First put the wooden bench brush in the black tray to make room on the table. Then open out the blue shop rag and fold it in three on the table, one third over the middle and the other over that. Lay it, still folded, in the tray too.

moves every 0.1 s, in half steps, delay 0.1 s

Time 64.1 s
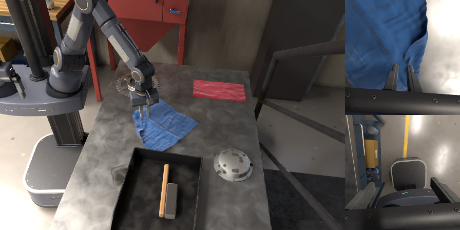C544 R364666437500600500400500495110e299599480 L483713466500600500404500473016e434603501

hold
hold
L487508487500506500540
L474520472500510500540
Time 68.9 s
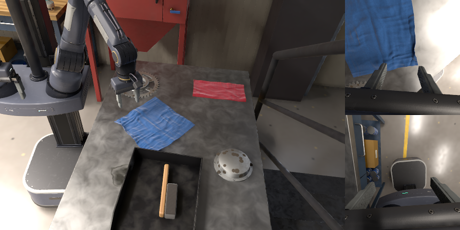C544 R364666437500600500400500495110e300599480 L467692464500600500414500448061e425597519

L529468512500478498500
L515484509500488498500
L504494504
hold
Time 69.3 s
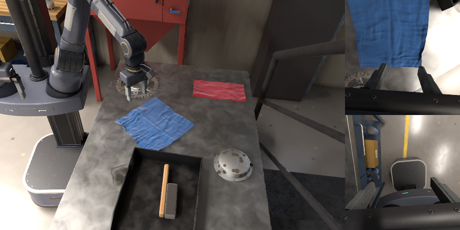C544 R364666437500600500400500495110e300599480 L475685466500600500425500434061e425597520

hold
L495518484500500500476
L493542463500498500500
L492560447500496500500
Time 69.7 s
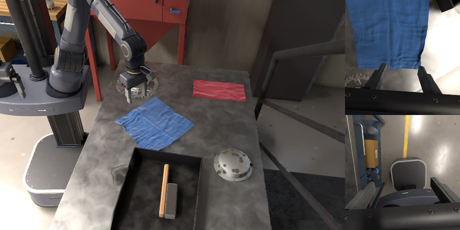C544 R364666437500600500400500495110e300599480 L474688463500600500425500434061e425597518

L490568439500494500500
L490570437
L490572437498496500500
L492574443498496500500
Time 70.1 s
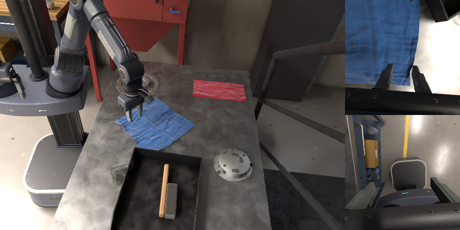C544 R364666437500600500400500495110e300599480 L472704450500600501427500432037e429601501

L493574455500496500500
L494566475
L497554492
L498536502498500498500
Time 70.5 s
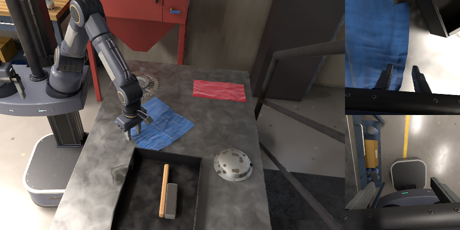C544 R364666437500600500400500495110e299599480 L471720441500600501429500430037e433607485

L498522502
L498508502
hold
L498502502
hold
L498502502500500500462
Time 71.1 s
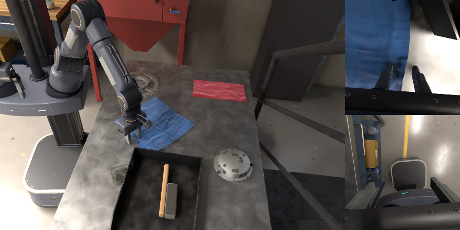C544 R364666437500600500400500495110e299599480 L471724441501600500429501430038e434609482

hold
hold
hold
hold
hold
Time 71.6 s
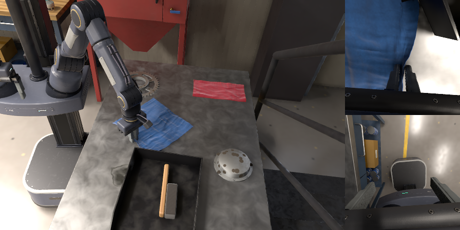C544 R364666437500600500400500495110e299599480 L472724441501600501429501430005e434609482

hold
hold
L498494502491500509500
L498488504483500519500
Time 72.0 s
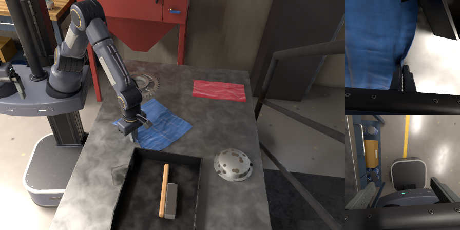C544 R364666437500600500400500495110e299599480 L472724441501600500429501430002e434609482

L500482504476500522500
L500476502472500526500
L498478502472500526500
L500482502474500526500
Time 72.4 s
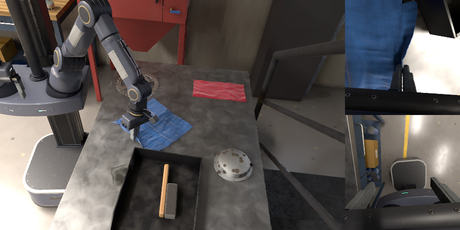C544 R364666437500600500400500495110e299599480 L472721441484597484431478432002e440609490

L500482502474500526500
L500484504474500526500
L502486506472500526500
L504486506472500526500
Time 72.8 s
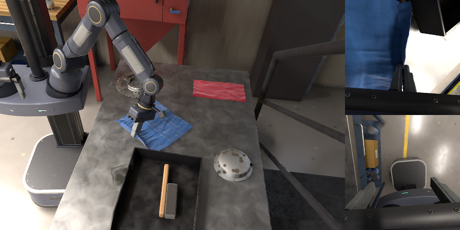C544 R364666437500600500400500495110e299599480 L472717442465588466438452438002e446612495

L503486508474500526500
L505486510474500526500
L509486513474500526500
L513486517474500526500
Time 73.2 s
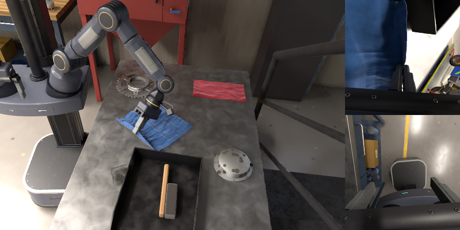C544 R364666437500600500400500495110e299599480 L473715443450571450450429450002e454618498

L513488517476500522500
L511490515483500517500
L505492510489500509500
hold
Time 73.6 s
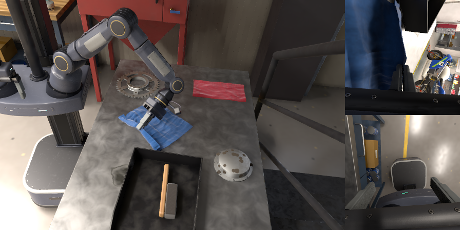C544 R364666437500600500400500495110e299599480 L477712446439552440463414464002e461625500

hold
hold
hold
hold
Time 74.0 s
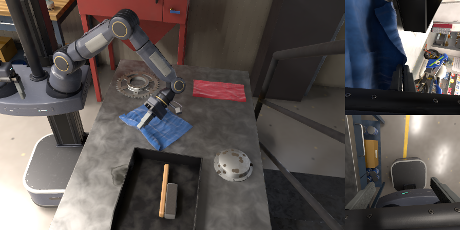C544 R364666437500600500400500495110e299599480 L477712447438550439464413465002e462626500

hold
hold
hold
L507494509509500493500
L515488519517500485500
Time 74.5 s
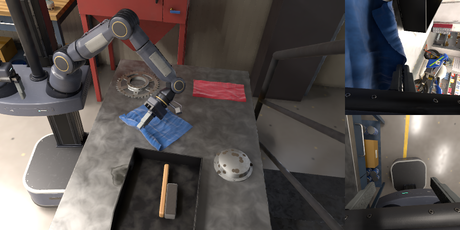C544 R364666437500600500400500495110e299599480 L477712447439551439464414464002e462626500

L520484525522500477500
L524486530524500476500
L528494530526500476500
L530500532526500474500
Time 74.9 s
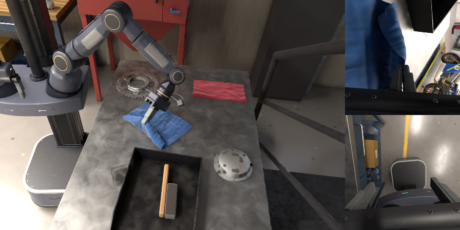C544 R364666437500600500400500495110e299599480 L482709452449569449451428451002e456619501

L530508534526500474500
L532516534524500476500
L530524532522500477500
L526530530517500481500
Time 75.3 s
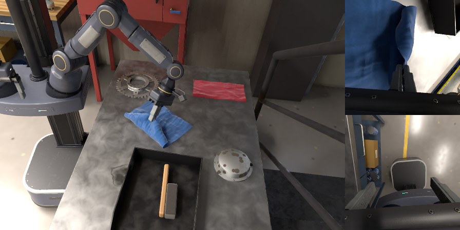C544 R364666437500600500400500495110e299599480 L490712459464586464439449440002e452615500

L515520519509500491500
hold
hold
hold
L489494491509500491500
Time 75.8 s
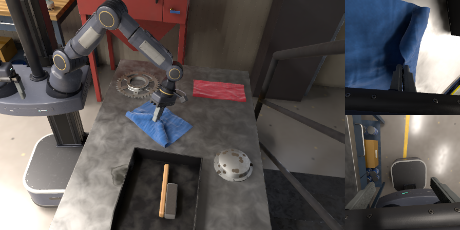C544 R364666437500600500400500495110e299599480 L493716462469590469436456437002e452615499

L479490482519500481500
L473488480524500478500
L473488480524500476500
L475490480524500476500
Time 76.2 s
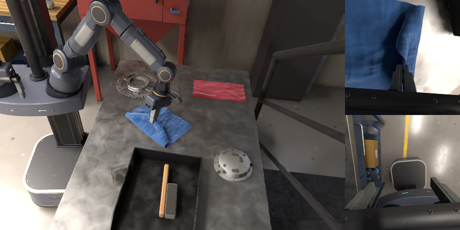C544 R364666437500600500400500495110e299599480 L489715459479596480432471433002e445610498

L475492478526500476500
L477496478526500476500
L477502480526500476500
L477506482524500476500
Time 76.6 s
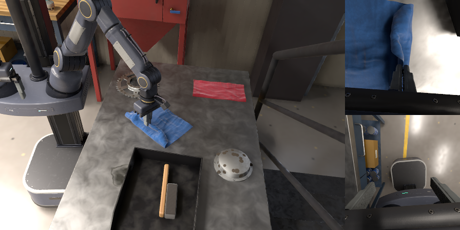C544 R364666437500600500400500495110e299599480 L484713454498600498429497430002e438607494

L477504480524500474500
L475502480526500474500
L477502480526500476500
L477504480526500476500
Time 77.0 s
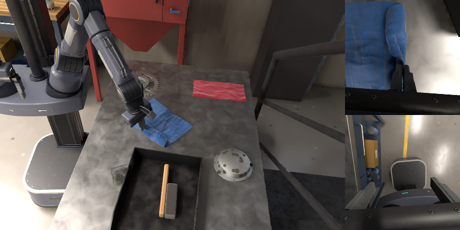C544 R364666437500600500400500495110e299599480 L480715449517597517431524432002e432607485

L475504480524500474500
L473506478524500474500
L474510476526500476500
L475512478522500477500
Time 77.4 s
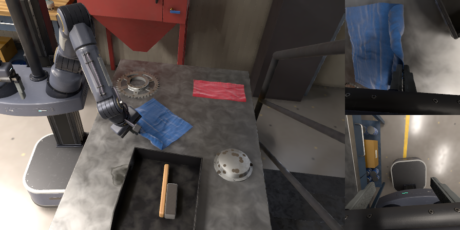C544 R364666437500600500400500495110e299599480 L474716444535587534438549439002e424610472

L479510482517500481500
L485506491511500489500
hold
hold
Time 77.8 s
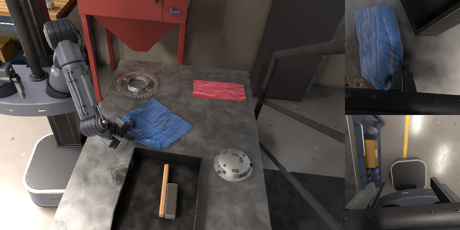C544 R364666437500600500400500495110e299599480 L470719440546576545446565447002e416617460

hold
hold
hold
L498502502491500507500
L498508502485500515500
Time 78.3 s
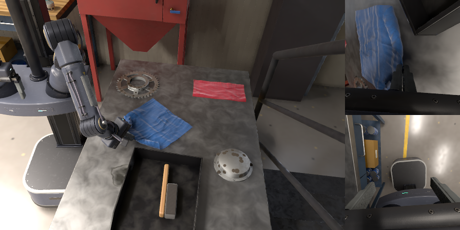C544 R364666437500600500400500495110e299599480 L470719440546576545446565447002e416617460

L500510502481500521500
L498512500478500523500
L498510502481500519500
L496506500485500515500
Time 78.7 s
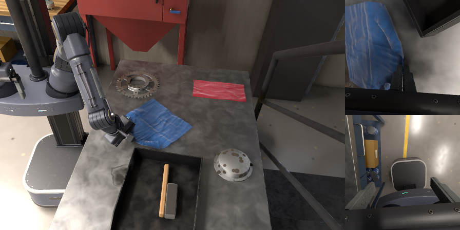C544 R364666437500600500400500495110e299599480 L470721440534588534437548439002e423613467

L498500500491500507500
L498498502
L498498502498500500500
hold
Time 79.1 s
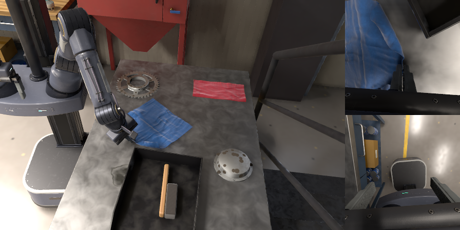C544 R364666437500600500400500495110e299599480 L470722440528592528435540436002e426612471

hold
L498498502500500500520
hold
hold
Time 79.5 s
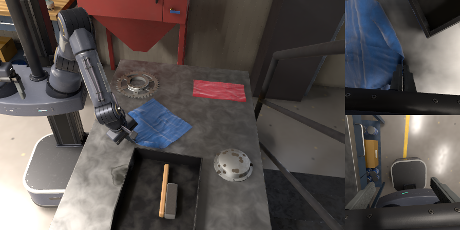C544 R364666437500600500400500495110e299599480 L470722440528592527435539435003e426612471

hold
hold
hold
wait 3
L492474495494500506500
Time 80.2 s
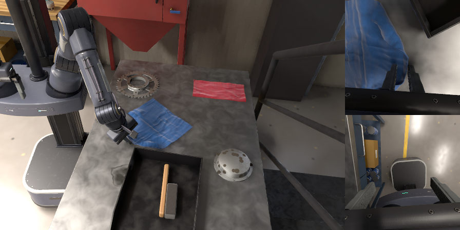C544 R364666437500600500400500495110e299599480 L470722440528592527435539435021e426612471

L488448493487500513500
L496432504481500519500
L507430515478500523500
L521438540481500521500
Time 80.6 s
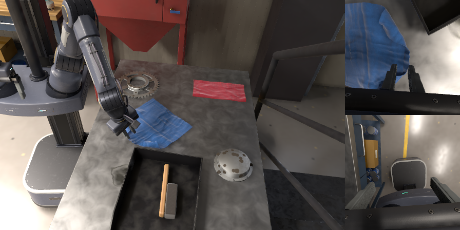C544 R364666437500600500400500495110e299599480 L470711440518597517431525432022e428607481

L530444560483500517500
L533454574487500511500
L534460581491498509500
L534466583493498510500
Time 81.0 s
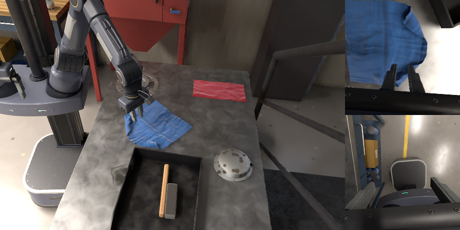C544 R364666437500600500400500495110e299599480 L477700453507600506429509430022e430601500

L536466583493500508500
L528472564494500506500
L519478547496500504500
L510488527498500502500
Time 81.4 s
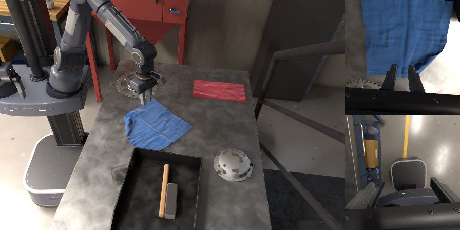C544 R364666437500600500400500495110e299599480 L484694468501600500429501430022e429599510

hold
hold
L498498502
L502502502500500500503
